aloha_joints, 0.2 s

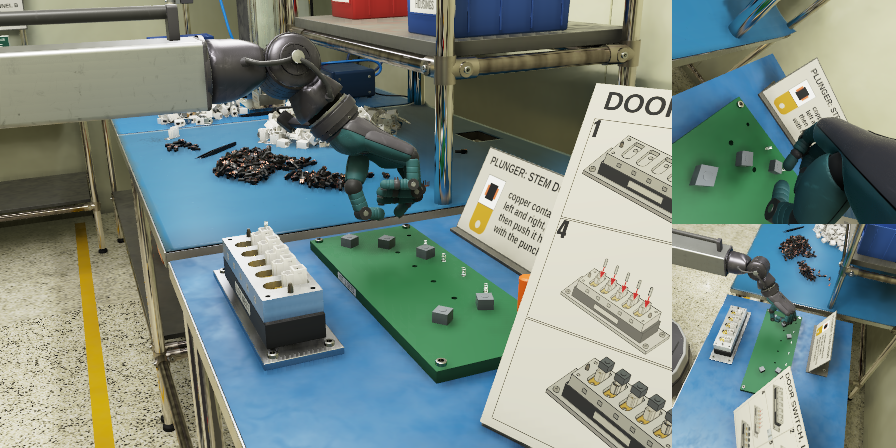R joints -1 89 217 -20 -53 1, 856 -46 60, -1 -34 -94, 100 0 -1, 1, tips 18 33 104, 19 62 105, 7 37 87, -9 31 78, -19 32 70. Torso joints 584. Base. Camera 504 -839 368, 31 89 -34, 94 -34 -4
[-0.011, 1.557, 0.217, -0.354, -0.927, 0.011, 0.01, 0.018, 0.033, 0.104, 0.019, 0.062, 0.105, 0.007, 0.037, 0.087, -0.009, 0.031, 0.078, -0.019, 0.032, 0.070, 0.584, 0.000, 0.000, 0.000]

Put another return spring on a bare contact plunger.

[-0.012, 1.533, 0.255, -0.362, -0.898, 0.025, 0.01, 0.017, 0.034, 0.104, 0.019, 0.062, 0.105, 0.007, 0.037, 0.087, -0.009, 0.031, 0.078, -0.018, 0.033, 0.071, 0.584, 0.000, 0.000, 0.000]
